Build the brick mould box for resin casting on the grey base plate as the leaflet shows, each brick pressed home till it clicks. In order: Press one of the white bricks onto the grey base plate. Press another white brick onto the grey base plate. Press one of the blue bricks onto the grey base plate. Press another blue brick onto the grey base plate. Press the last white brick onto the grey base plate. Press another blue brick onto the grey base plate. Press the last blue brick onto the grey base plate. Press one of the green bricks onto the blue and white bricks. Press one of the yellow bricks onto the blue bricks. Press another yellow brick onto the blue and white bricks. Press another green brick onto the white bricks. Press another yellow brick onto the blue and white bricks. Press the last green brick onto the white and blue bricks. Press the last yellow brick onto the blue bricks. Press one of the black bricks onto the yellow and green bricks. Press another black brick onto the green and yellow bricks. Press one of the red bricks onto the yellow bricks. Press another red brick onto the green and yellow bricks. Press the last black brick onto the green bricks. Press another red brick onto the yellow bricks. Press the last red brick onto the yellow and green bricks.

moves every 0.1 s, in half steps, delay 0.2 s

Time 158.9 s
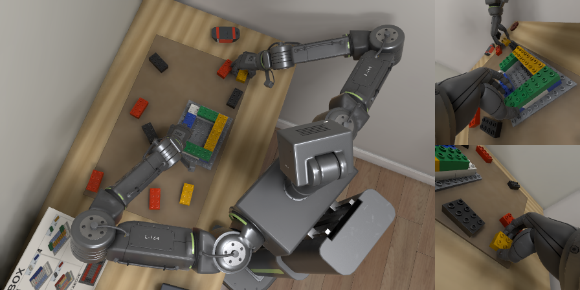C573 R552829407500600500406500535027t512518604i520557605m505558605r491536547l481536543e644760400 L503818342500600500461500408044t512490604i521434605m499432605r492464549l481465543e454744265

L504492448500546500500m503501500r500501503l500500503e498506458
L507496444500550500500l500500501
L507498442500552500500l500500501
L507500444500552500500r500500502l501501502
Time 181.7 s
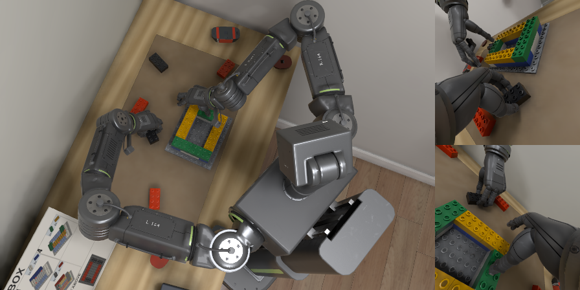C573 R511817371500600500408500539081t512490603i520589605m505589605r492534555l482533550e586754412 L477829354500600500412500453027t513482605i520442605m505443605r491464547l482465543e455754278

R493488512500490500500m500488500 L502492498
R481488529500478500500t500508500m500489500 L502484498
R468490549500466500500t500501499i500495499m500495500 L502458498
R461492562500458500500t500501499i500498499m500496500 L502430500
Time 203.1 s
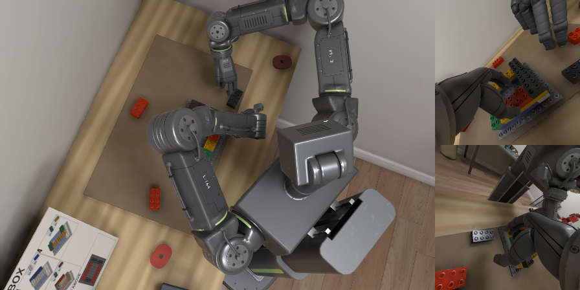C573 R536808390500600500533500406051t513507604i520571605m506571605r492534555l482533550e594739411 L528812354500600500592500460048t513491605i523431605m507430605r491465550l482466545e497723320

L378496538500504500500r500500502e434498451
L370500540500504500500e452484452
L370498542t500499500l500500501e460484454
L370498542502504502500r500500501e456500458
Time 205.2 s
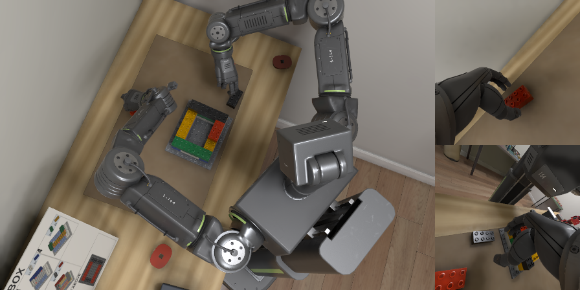C573 R537809390500600500537500407051t513507604i520571605m506571605r492534555l482533550e594737410 L467826375500600500588500453047t513490605i520431605m505431605r491466556l482467550e466744301

R537526484500450498500e470484491 Lt500496500i500505500m500505500
R529538487500450498500e468502497 Lt500496500i500505500m500505500
R520546491500450498500e462512498 Lt500496500i500505500m500505500
R514550493500448500500e456516498 Lt499496500i500505500m500505500
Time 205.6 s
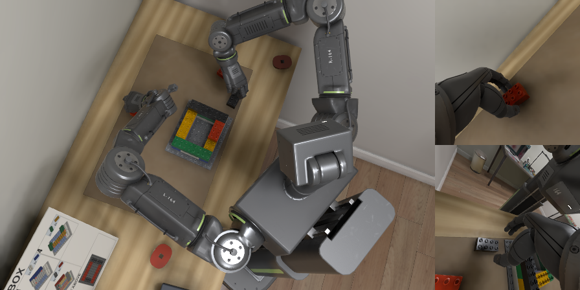C573 R544811387500600499560500420051t513507604i520571605m506571605r492534555l482533550e592732409 L467829375500600500588500453035t513485605i520438605m505437605r491466556l482467550e466746302

R510548494502450500500 Lt499499500i500505500m500505500
R506542496502456500500 Lt500496499i499502499m500501499
R504532496500466500500 Lt501489498i499503499m500503499r500500498l500500498
R502520496500480500500 Lt502483496i499505498m500505498
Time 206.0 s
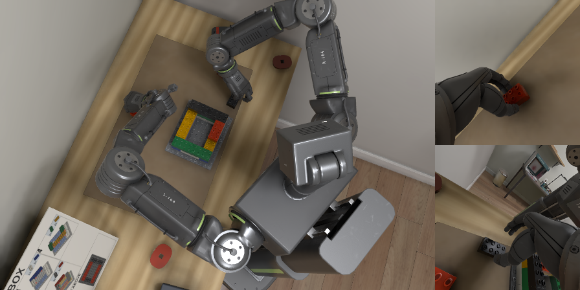C573 R546819386500600499580499441051t513507604i520571605m506571605r492534555l482533550e585734408 L467829375500600500588500453029t513483605i521442606m505442605r491466556l482467550e466746302

Lr500500497
R500502498 Lt501485496i499508498m499508497l501500498
Lr500500498
Lr500500498l501500498
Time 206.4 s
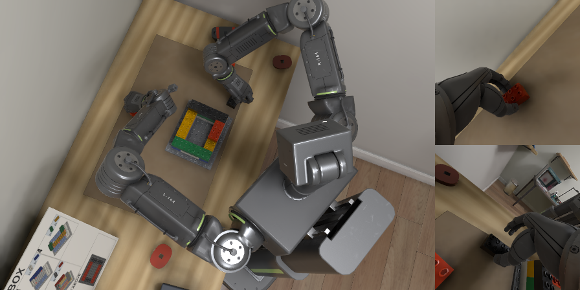C573 R547823386501600500589499453051t513507604i520571605m506571605r492534555l482533550e582736408 L467829375500600500588500453027t513481604i520441605m506441605r491467554l482467549e466746302

Lt501485497m500507498r500500498l500500498
hold
R500502498t500505500i500497500m499497500 Lr500500498l500500498
R496516498t500507500i500495500m499495500 L500490498
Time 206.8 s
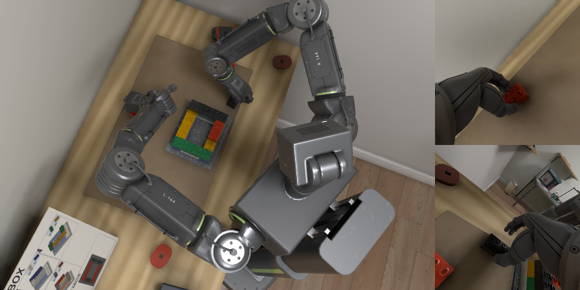C573 R547823386500600500589500454051t513507604i520571605m506571605r492534555l482533550e582736408 L467829375500600500588500453027t513481604i520442605m505442605r492467551l483467546e466746302

R492530498500498502500i500495500 L500478498
R492532498t500505500i500495500m500495500 L500452498r500499498l500499499
R494524498t500504500i500495500m500495500 L504428496
R498512498i500495500m500495500 L515404487e501442478
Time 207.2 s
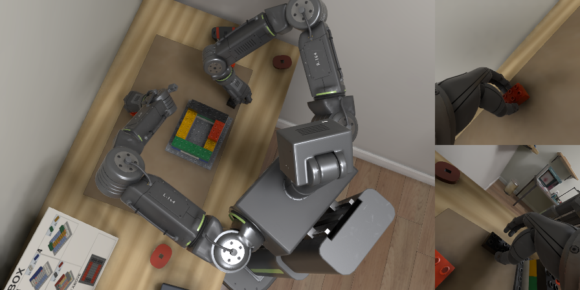C573 R546826386500600500589500454042t513512604i520567605m505567605r492534555l482533550e580738408 L467828375500600500588500453027t513481604i520442605m505442605r492467549l482467545e466745301

Rt500503500i500495500m500495500 L531394475500498500500e503432472
Rt500503500i500495500m500495500 L562410457500496500500r500499499l500499499e509430476
Rt500503500i500495500m500495500 L589438438500494500500e523426487
Rt500499500i500495500m500495500 L610468423e538422502
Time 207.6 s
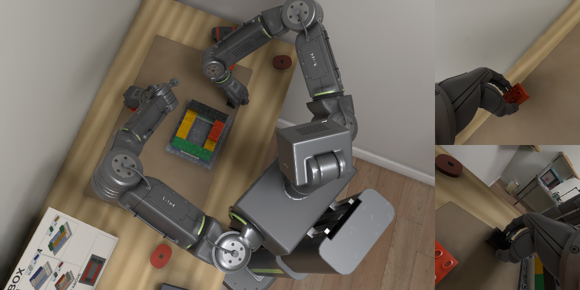C573 R545829386500600500589500454032t513516604i520561605m505561605r492534555l482533550e579740408 L469814374500600500588501453027t513481604i520442605m505442605r492466548l482466544e466737298

Rt500503500i500499500m500499500 L618488415498494500500e547426512
Rt500510499i500497499m500497499r500500498l500500499 L620498412e547444520
Rt501517497i499495499m500496498l500500498 L620500412498494498500r499499500e555448527
Ri499494498m500495497r500500497l501500498 L622500412498494498500e568446535
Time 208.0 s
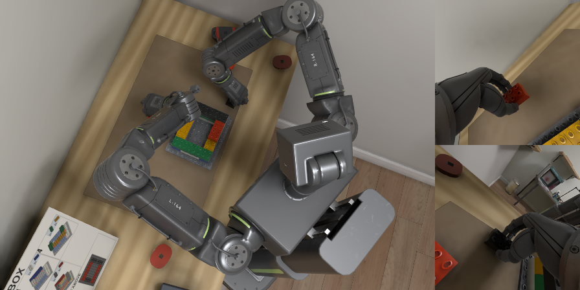C573 R545829386500600500589500454029t513515604i520557606m505557606r492534555l482533550e579740408 L485806363499600501589501455027t513481604i520442605m505442605r492465547l482465543e471724297

Rt501516496i499491498m500492497l501500498 L620500414498494498500e588440542
Rm500491497r500500498l501501498 L614508415498494500500e584460548
Rr500500498l500500498 L604516423e554502553
Rr500500498l500500498 L581520440e522532547
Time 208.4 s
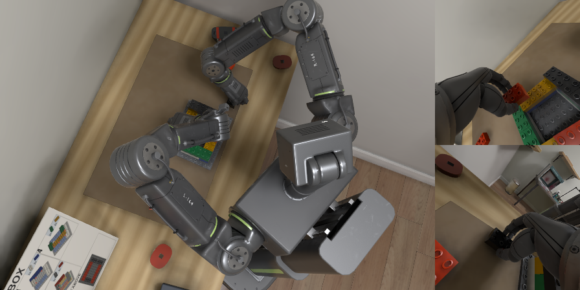C573 R545829386500600500589500454027t513518604i520558605m505558605r492534552l483533548e579740408 L505806349500600501591501458027t513481604i520442605m505442605r491464547l482465543e482714302

L556520459498498498500
Rt502516497r500500498l500500498 L531528477
L514536491
L508538498
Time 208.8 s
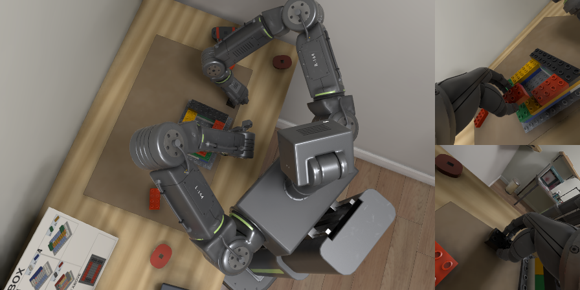C573 R546829386500600500589500454027t513518604i520557605m506558605r492534550l482533545e579740408 L520809339499600500591501460027t513481604i520442605m505442605r491464547l482465543e489716310

Rt502516496i499492498m499492498r500501498l500501499 L504534504
L504524504
L504516506
hold
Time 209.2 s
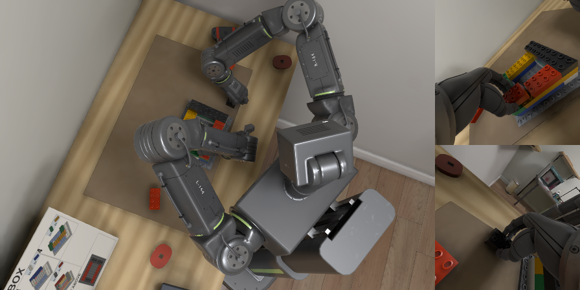C573 R545829386500600500589500454027t513518605i520557605m505557605r492534549l482533544e579740408 L522815338500600500592500460027t513481604i520442605m505442605r491464547l482465543e491721315

L502504500
Rr499501499l500501499
hold
hold
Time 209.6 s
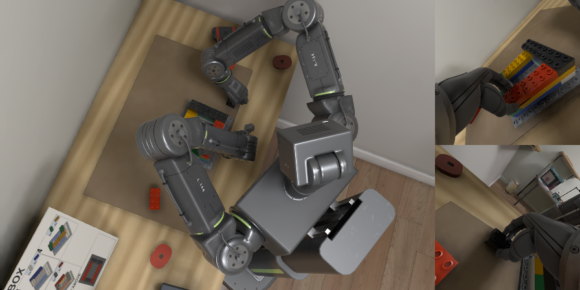C573 R545829386500600500589500454027t513518604i520557605m505557605r492535547l482534543e579740408 L522817339500600500592500460027t513481604i520442605m505442605r491464547l482465543e492722316

hold
R500500498
hold
hold
L502500496
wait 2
L502502496
hold
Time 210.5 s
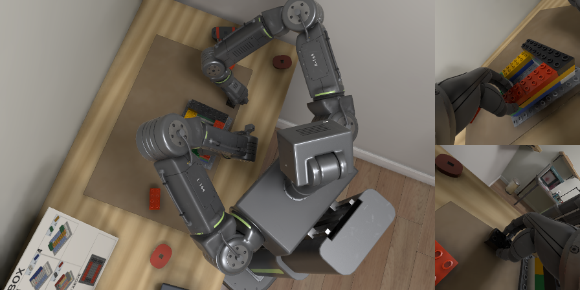C573 R545829386500600500589500454027t513518604i520557605m505557605r491535547l482535542e579740408 L523817339500600500592500460027t513481605i520442605m505442605r491464547l482465543e492723316

L502504498
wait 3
L500508498t501474491i499514496m499513495
L500514498t504461482i498521493m499520491l500500501
L500522498t505458478i497523492m499522490
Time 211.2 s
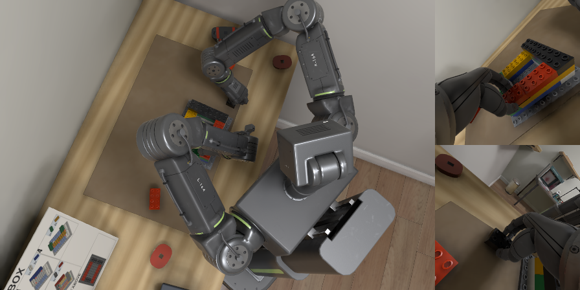C573 R545829386500600500589500454027t513518604i520557605m505557605r491535547l482535542e579740408 L523817339500600500592500460027t513481604i520442605m505442605r491464547l482465543e492723316

L500526498t505458478
L500528496t506458477i497523491l501500499
L500526496i498524491
hold
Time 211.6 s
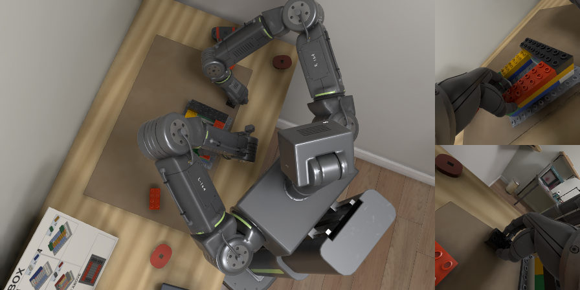C573 R546829386499600500589500454027t513518604i520557605m505557605r491535547l482535542e579740408 L523819339500600500592500460025t512480604i519442605m501442604r491464547l481465544e492724317

L500522496
hold
hold
L500506496t504466486i499518494m503517494
L500496498t501487497i500506499m502506499
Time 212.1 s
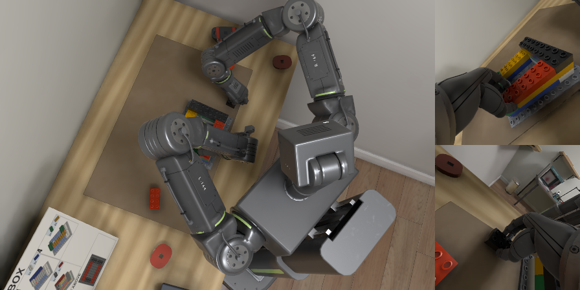C573 R546829386499600500589500454027t513518604i520557605m505557605r491535547l482535542e579740408 L523820339499600500591501460025t512480604i518443605m501443603r491464547l482465543e492725318

L500494498t500501500i500499500m499500500
L500494498m499499500
L502490498t500501500i499498500m499498500
R500500498 L500480498t500501500i500498500m500498500
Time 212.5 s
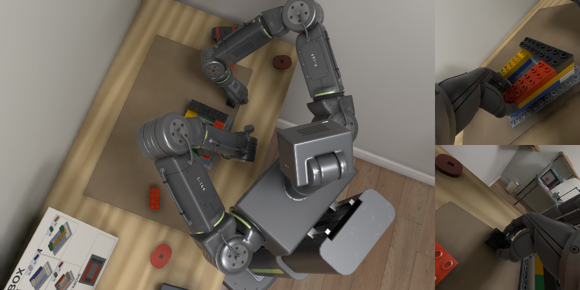C573 R545829386500600500589500454027t513518604i520557605m505557605r491535547l482535542e579740408 L523819339500600500592500460029t512482604i519441605m501442604r491464547l482465543e492725317

L494462508t500506499i500494500m500494500r500501501l500501501
L483448517t501511500i501489500m502488501r500501504
R500492498e492492496 L475452519500512500500t501509500m503489501r500501503l500502504
R500476498 L467468512502528500500m504494500r500501506e470464453
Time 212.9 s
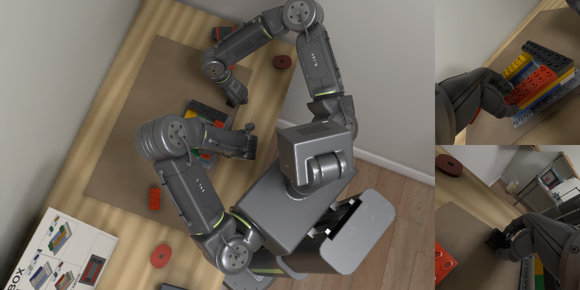C573 R545829386500600500589500454027t513518604i520557605m505557605r491535547l482535542e579740408 L522815340500600500592500460036t512486604i518437605m500437604r491465548l482465543e491723316

R500436498e509452488 L462482506502540500500t500501500i501498500m503499500e474462449
R500400496500502500500e513418475 L458492502500546500500l501501502e469468444
R496398492500514498500e513416471 L456494498500550500500r500500502l501501502e457478438
R491416486500528498500e511436476 L454496494500552500500e435504429
